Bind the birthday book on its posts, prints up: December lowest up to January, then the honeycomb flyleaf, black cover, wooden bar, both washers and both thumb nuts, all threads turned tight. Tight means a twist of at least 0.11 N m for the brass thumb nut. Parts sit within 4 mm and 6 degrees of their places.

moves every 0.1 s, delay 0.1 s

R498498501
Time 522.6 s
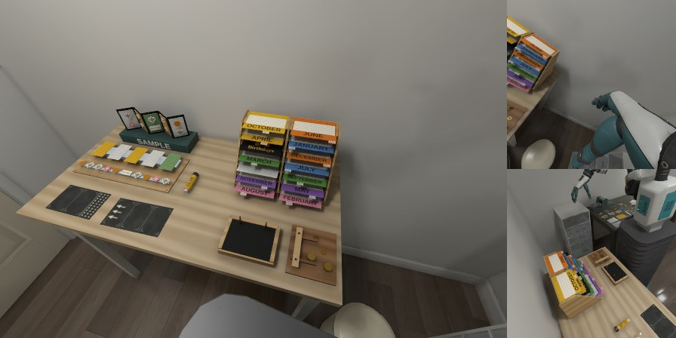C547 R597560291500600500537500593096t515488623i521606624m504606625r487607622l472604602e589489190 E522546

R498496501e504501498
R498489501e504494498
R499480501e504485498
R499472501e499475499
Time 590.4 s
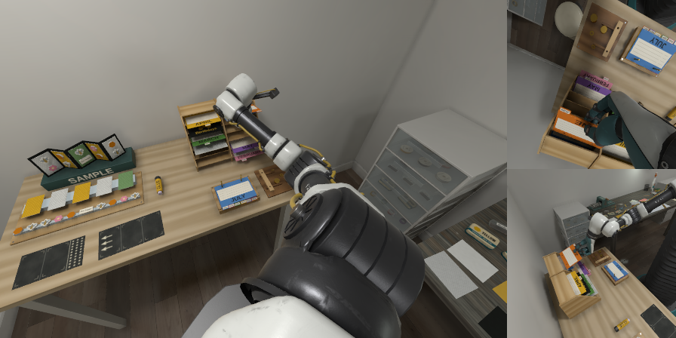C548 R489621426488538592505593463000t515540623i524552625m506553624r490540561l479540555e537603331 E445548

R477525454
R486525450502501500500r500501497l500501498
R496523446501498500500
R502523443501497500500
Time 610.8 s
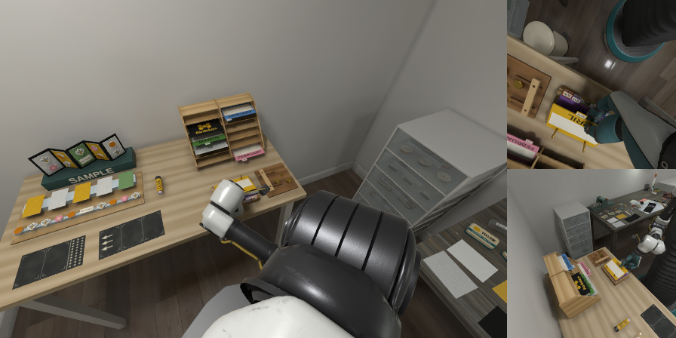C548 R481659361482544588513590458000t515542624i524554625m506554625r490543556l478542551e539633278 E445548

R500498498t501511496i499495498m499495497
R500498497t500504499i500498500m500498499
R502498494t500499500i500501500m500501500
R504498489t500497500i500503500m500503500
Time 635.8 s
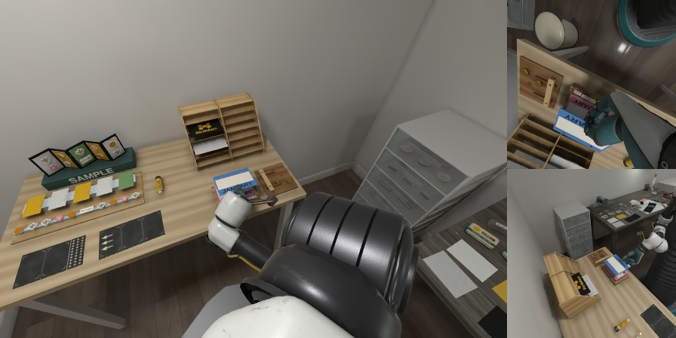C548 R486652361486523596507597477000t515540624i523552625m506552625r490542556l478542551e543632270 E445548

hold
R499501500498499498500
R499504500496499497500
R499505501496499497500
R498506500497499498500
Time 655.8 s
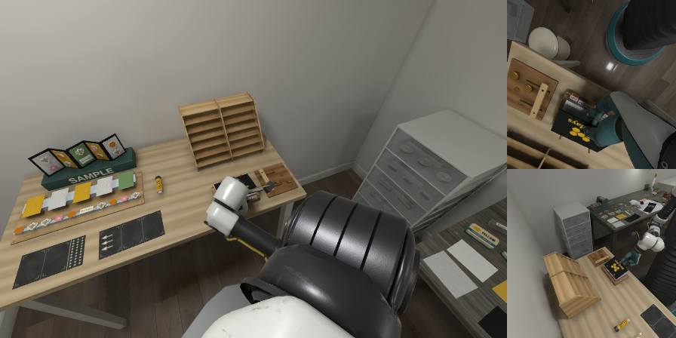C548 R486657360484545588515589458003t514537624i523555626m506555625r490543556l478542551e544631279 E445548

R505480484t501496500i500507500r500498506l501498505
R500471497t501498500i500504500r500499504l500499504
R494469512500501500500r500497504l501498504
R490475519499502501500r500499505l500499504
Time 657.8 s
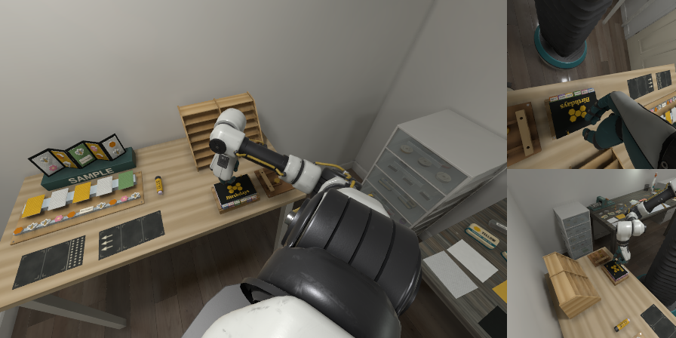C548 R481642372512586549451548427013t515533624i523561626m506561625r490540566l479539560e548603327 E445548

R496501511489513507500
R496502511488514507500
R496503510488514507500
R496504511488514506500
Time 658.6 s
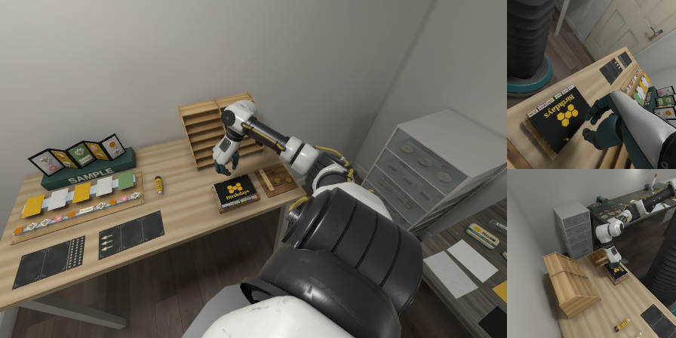C548 R478647380507599514420513442013t515533624i523561626m506561625r490540566l479539560e545599332 E445548

R497507509489513507500
R499504506493509504500
hold
hold
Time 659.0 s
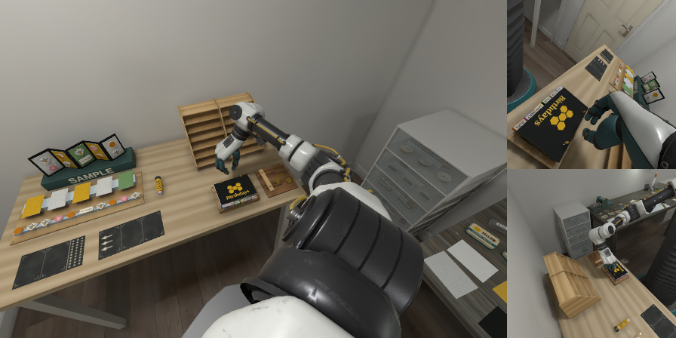C548 R477649383500600500411500454013t515533624i523561626m506561625r490540566l479539560e543599333 E445548

R500498498500500500500
hold
R500499499
hold
B499498499
B495494497
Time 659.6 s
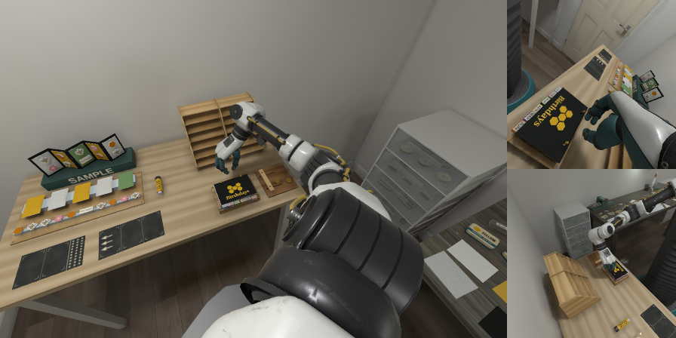C548 R477649383500600500411500454013t515533624i523561626m506561625r490540566l479539560e543599333 E445548

B489487494
B483481491
B479475488
B476472486
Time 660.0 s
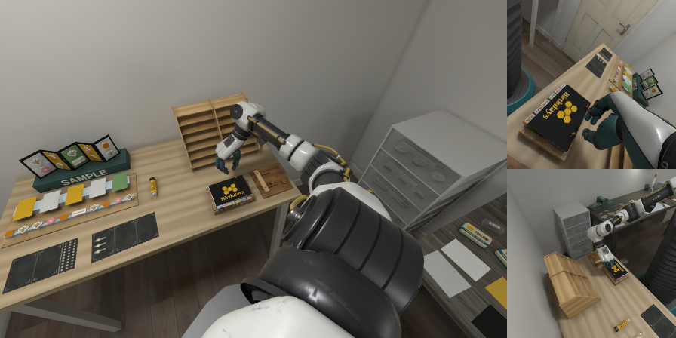C548 R478649383501600500411500454013t515533624i523561626m506561625r490540566l479539560e544599333 E445548

B475471486
B476472486
B479475488
B483480490
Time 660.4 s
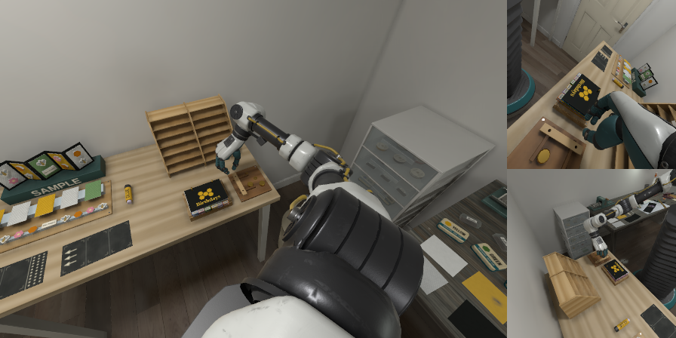C548 R476649383500600500411500454013t515533624i523561626m506561625r490540566l479539560e544599333 E445548

B488485493
B493492496
hold
hold
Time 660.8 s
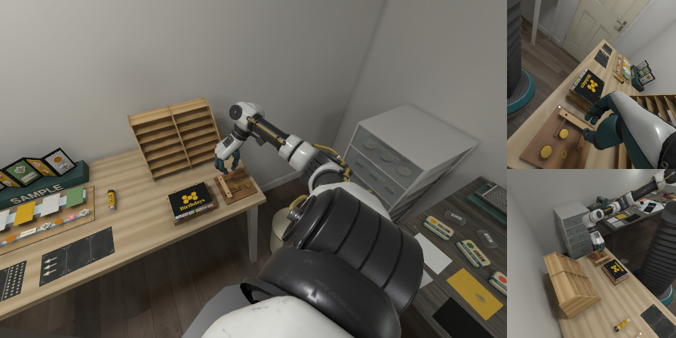C548 R476649383500600500411500454013t515533624i523561626m506561625r490540566l479539560e541599332 E445548

hold
hold
hold
hold
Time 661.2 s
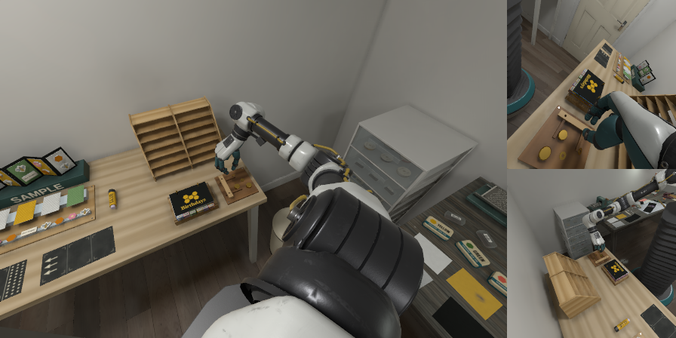C548 R477649383500600500411500454013t515533624i523561626m506561625r490540566l479539560e543599333 E445548

hold
hold
hold
Rt500499500i500502500m500499500
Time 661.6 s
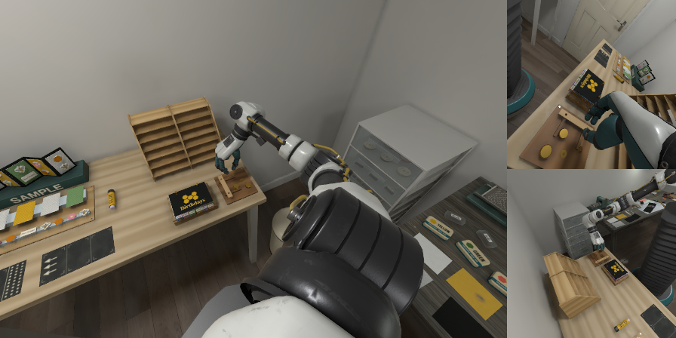C548 R477649383500600500411500454013t515533624i523561626m506561625r490540566l479539560e543599333 E445548

Rt500490502i500513502m499493494
Rt500474502i498529502m499482476
Rt500462499i495537499m499485461
Rt500465497i495531496m501493461
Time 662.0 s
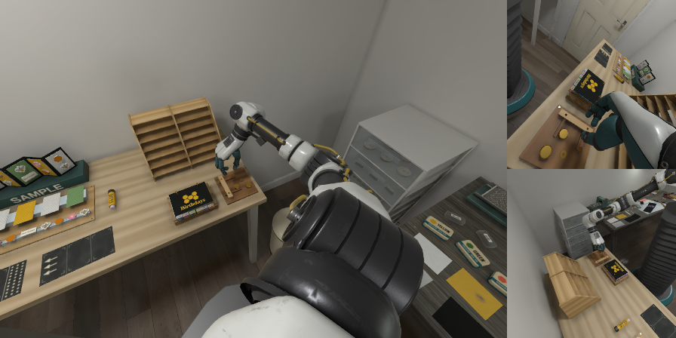C548 R477649383500600500411500454041t515510626i522589628m505544601r490540566l479539560e543599333 E445548

Ri494517496m501499477
Rm501499490
Rm500500495
Ri499500500
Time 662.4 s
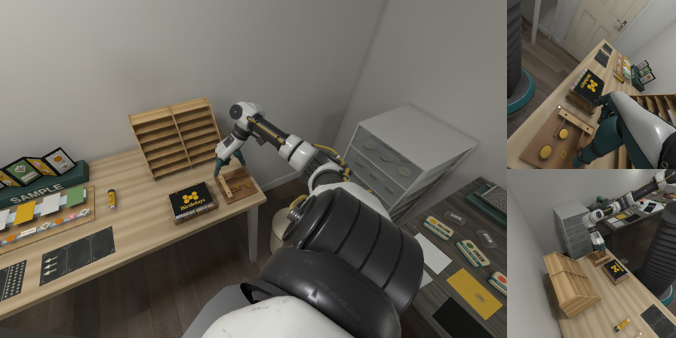C548 R477649383500600500411500454071t515488623i516606624m506543577r490540566l479539560e543599333 E445548

R498506498t500515501i499489502
R493521496t500516501
R489533493t500514499i500487501
R488536493t500509493i500489493
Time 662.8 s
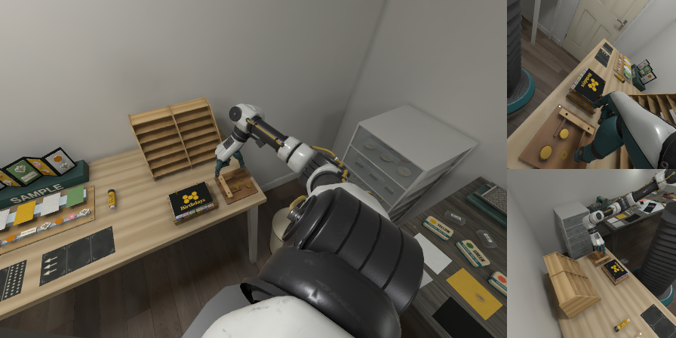C548 R475655382500600499411500454052t515502624i515595626m506544575r490540566l479539560e538603331 E445548

R489533494501500500500t501511486i500490490
R489532494t501510485i501489483
R492525495t501510489i501490488
R496512496t501510495i501490493
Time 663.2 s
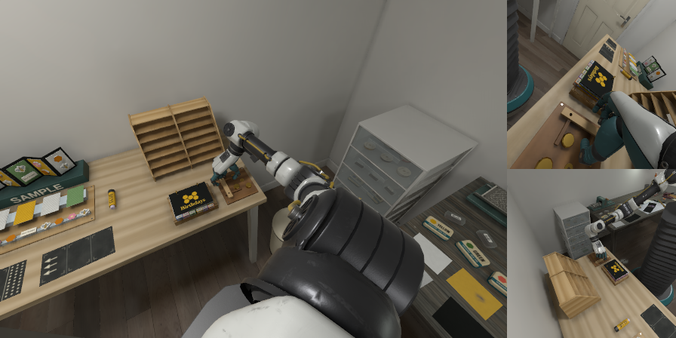C548 R471669380500600500411500454031t516515610i516579612m506544575r490540566l479539560e531610327 E445548

Rt501508498i501492498
Rt500504499
hold
R500498499
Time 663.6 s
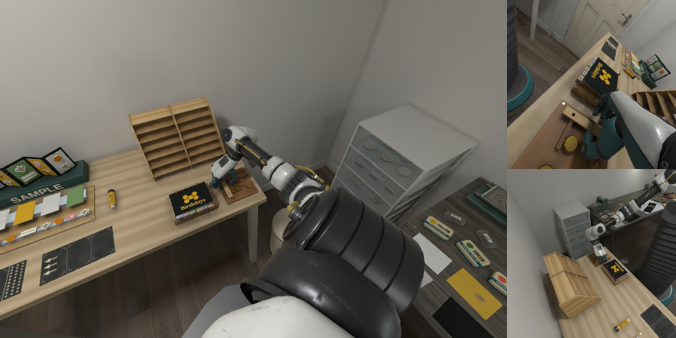C548 R470671380500600500411500454018t517524607i517570608m506544575r490540566l479539560e530610327 E445548

Ri500499500
Rt500496500
Rt500498500i500499500
R499503499t501504500i501495500
R499509499t501505500
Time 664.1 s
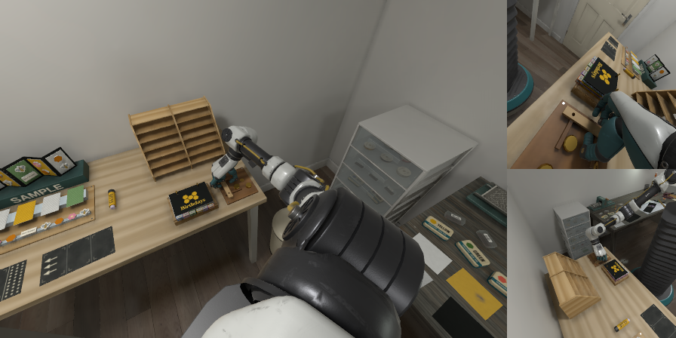C548 R470672380500600500411500454016t517524607i518567608m506544574r490540566l479539560e530610327 E445548

R500510499t501505500i501495500
Rt500503500i500495500
Ri500495500
Rt500503500i500495500
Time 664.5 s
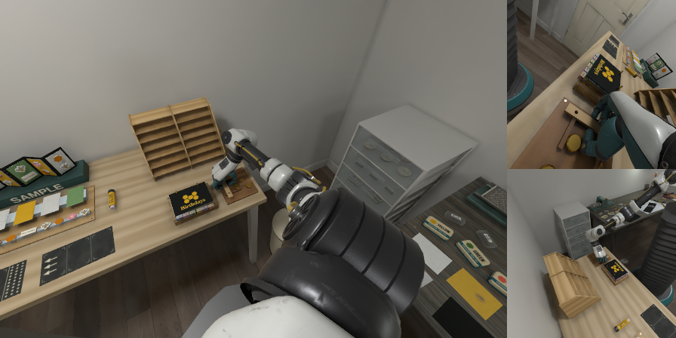C548 R470674380500600500411500454009t517528607i518561608m506543574r490540566l479539560e528611326 E445548

Rt500503500i500495500
Rt500504500i500495500
Rt500501499i500498499
R500498499500501500500t501503498i501497497m500500498r500501498l500501498
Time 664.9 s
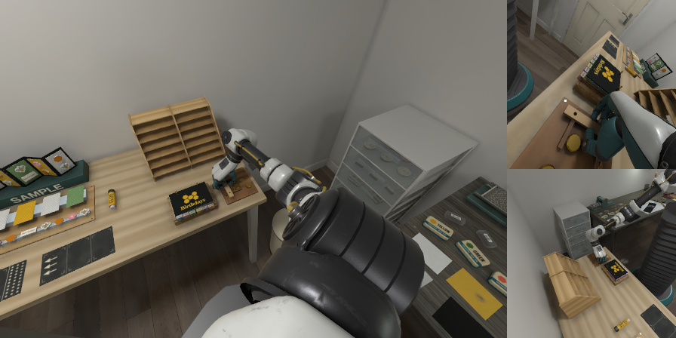C548 R470674380500600500411500454007t517530607i518559609m506543574r490540566l479539560e528611326 E445548

R500495499t501505497i501495496m500500497r500500497l501500497
R500490498m500500497l501500497
R498477498500503500500t500505498i501493497m500500497r500500497l501500497
R494462497500507500500m500500497r500500497
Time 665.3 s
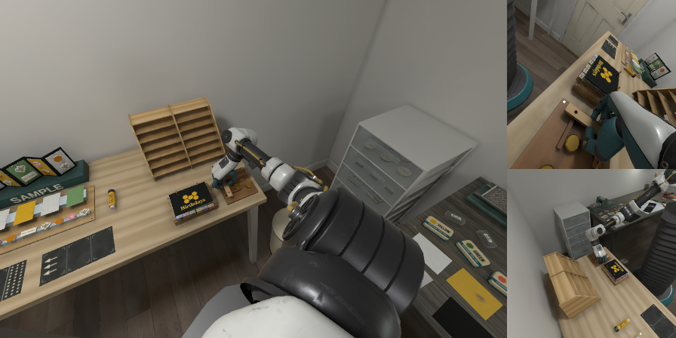C548 R470671380500600500410500456005t518531607i518560608m506544571r490540563l479539556e531610326 E445548

R490459496500512500500m500500497r500500497l500500498
R488469494500516500500m500500497r500500497l500500498
R487481494500518500500
R486487495500519500500m500500497r500501497l500501498
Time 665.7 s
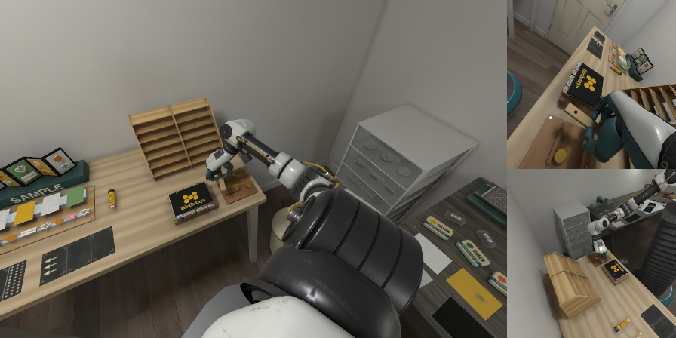C548 R466658379501600500403501474005t518531607i518560608m506544567r491540559l479539554e539608326 E445548

R484490495500520501500
R484491494500521501500t499504497m500500497l500501498
R484493494500520500500m500501498r499501499
R484495494500520500500
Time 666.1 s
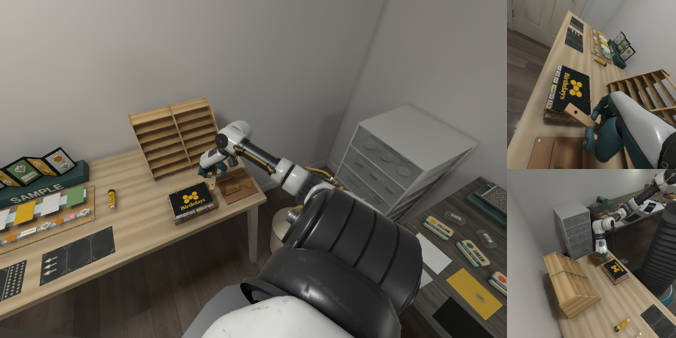C548 R460655377500600500400500501005t518531607i518560608m506544564r490541557l479540552e540611323 E445548

R484496494500520500500
R485497494500520500500m500501499r500502499l500501499
R485498495501519500500
R485499495501519500500
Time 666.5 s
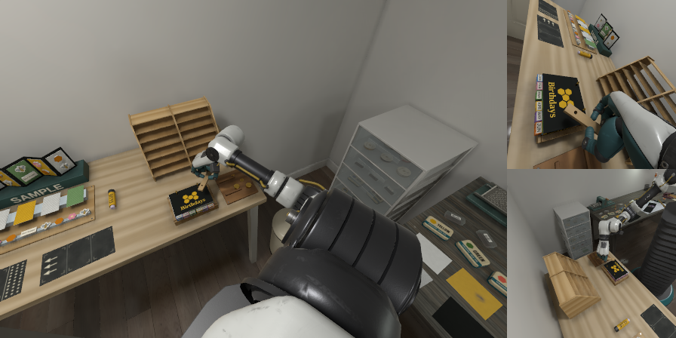C548 R454655375500600500404500528006t518531607i518560609m506545563r490543556l478541551e536617317 E445548

R485498495500519500500
R485498494500519500500
R485498494500519500500
R484499494501520500500
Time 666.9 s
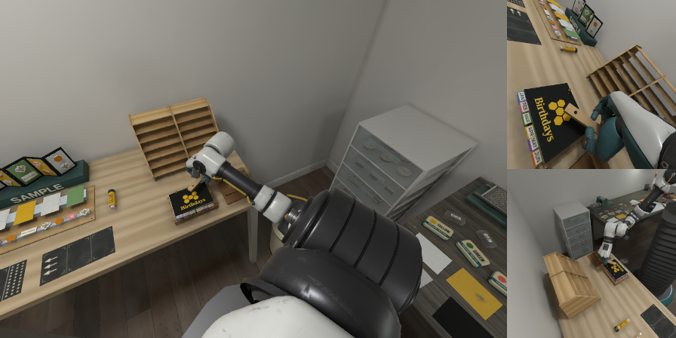C548 R448654374499600500415500552006t518531607i518560609m506545563r490543556l478542551e527624309 E445548

R485499495501520499500
R485499495500520499500
R485499495500520499500
R485499495500520500500
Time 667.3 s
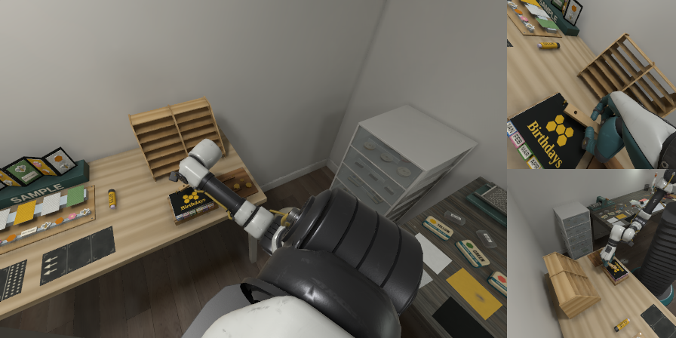C548 R442655372500600500432500574006t518531607i518560609m506545563r490543556l478542551e514628301 E445548

R485498494501520500500
R486498494501520500500
R489498495500515500500
hold
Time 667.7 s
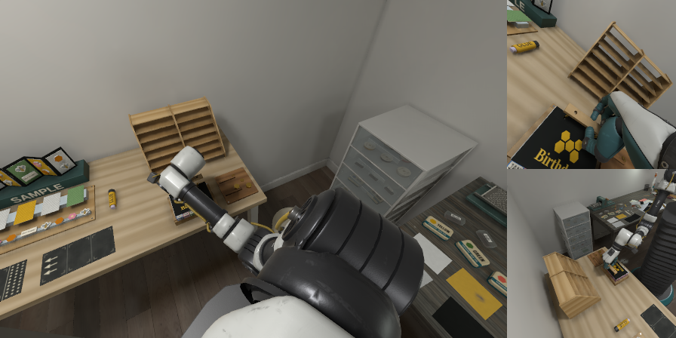C548 R437655371500600500454500589006t518531607i518560609m506545563r490543556l478542551e503629295 E445548

hold
hold
hold
hold
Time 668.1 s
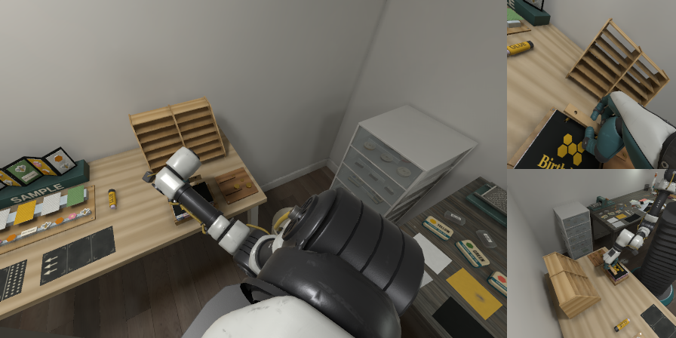C548 R437655371500600500454500589006t518531607i518560609m506545563r490543556l478542551e502629294 E445548

hold
R500498498
R501498498
hold
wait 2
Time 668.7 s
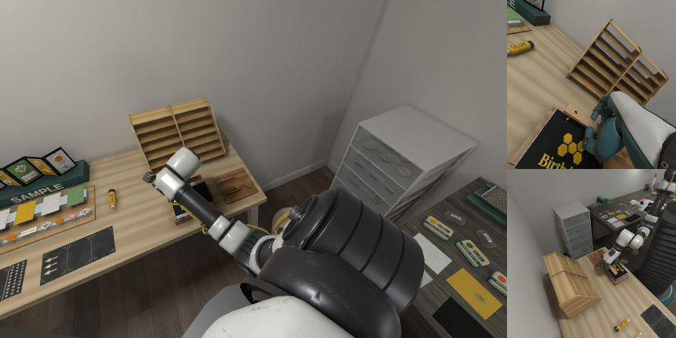C548 R437655370500600500454500589006t518531607i518560609m506545563r490543556l478542551e503629294 E445548

R500503499497499502500
R499507499494498504500
R500509500495498504500
R500506499
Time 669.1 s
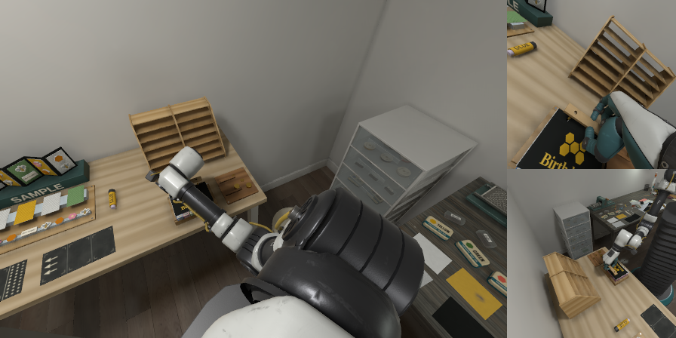C548 R437657370496600494452503588006t518531607i518560609m506545563r490543556l478542551e505628297 E445548

R500503499
hold
hold
hold
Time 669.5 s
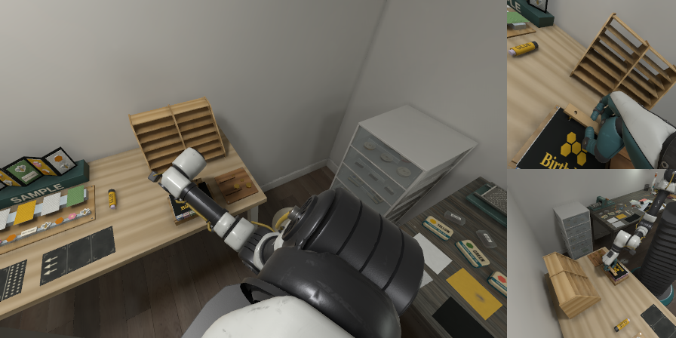C548 R437658370495600494452503588006t518531607i518560609m506545563r490543556l478542551e505629296 E445548

hold
R501499497503500497500
R501499496505499495500
R500499496504499495500
R500498498
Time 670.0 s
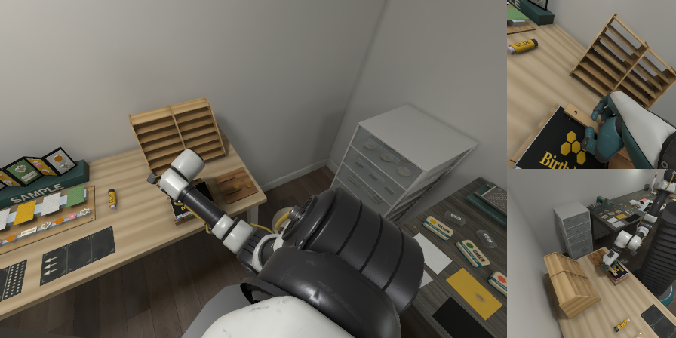C548 R437659370500600498452502587006t518531607i518560609m506545563r490543556l478542551e504629294 E445548

hold
hold
hold
R500500498t498503498i501492496
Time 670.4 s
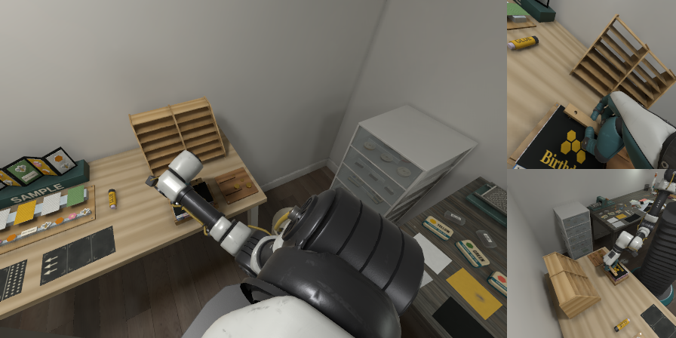C548 R437658370501600498452502587006t518531607i518560609m506545563r490543556l478542551e503629294 E445548

R500501498
R500503498
R500504499
R500506499
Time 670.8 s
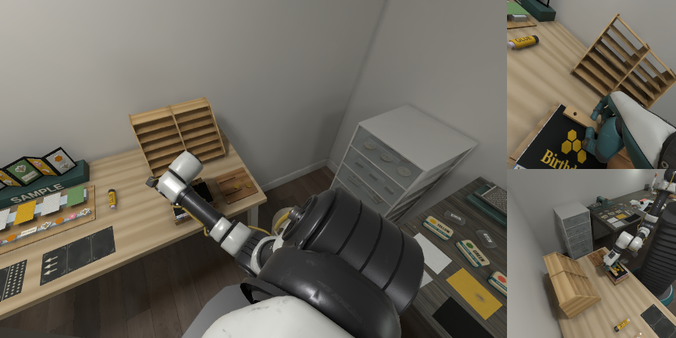C548 R437660370501600498452502587006t517531607i518560609m506545563r490543556l478542551e504629294 E445548

R500507499
R500509498
R500509498
hold
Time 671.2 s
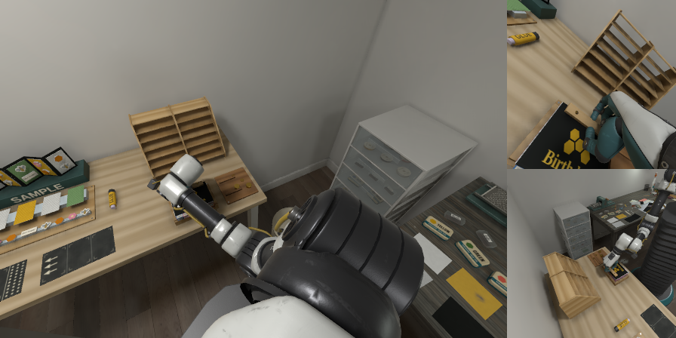C548 R437663370501600499452502587006t517531607i518560608m506545563r490543556l478542551e504629293 E445548

hold
R500499499
hold
hold
